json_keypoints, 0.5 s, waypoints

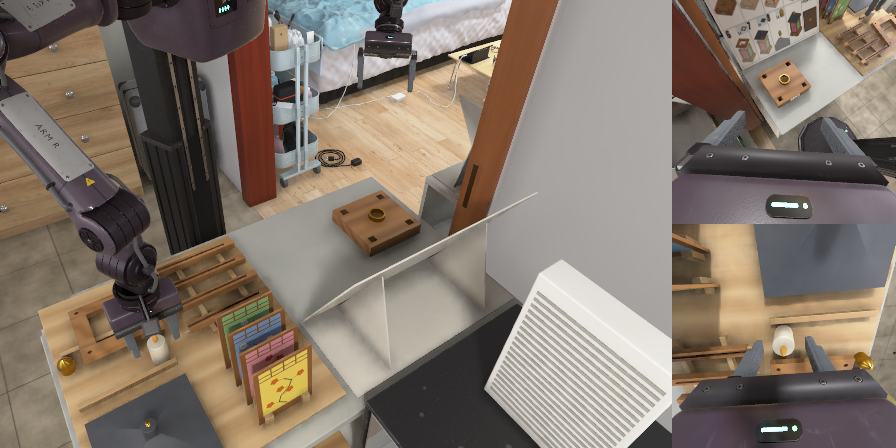R 327 -534 62, 0 0 -100, -43 -90 0, 60. L 408 202 268, 29 -58 -76, -90 -44 0, 110. Base. Camera 826 -838 814, -34 66 -67, 87 49 4
{"right": {"points": [327.5, -534.2, 181.7, 344.4, -498.1, 61.7, 309.7, -569.9, 61.7]}, "left": {"points": [373.4, 271.0, 360.1, 349.9, 172.9, 268.1, 466.4, 230.7, 268.7]}, "base": [0.0, 0.0, 0.000]}

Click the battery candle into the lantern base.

{"right": {"points": [327.1, -534.4, 161.0, 333.8, -520.3, 41.0, 320.1, -548.7, 41.0]}, "left": {"points": [373.0, 271.1, 359.7, 349.5, 173.1, 267.8, 465.9, 230.8, 268.2]}, "base": [0.1, 0.0, 0.000]}
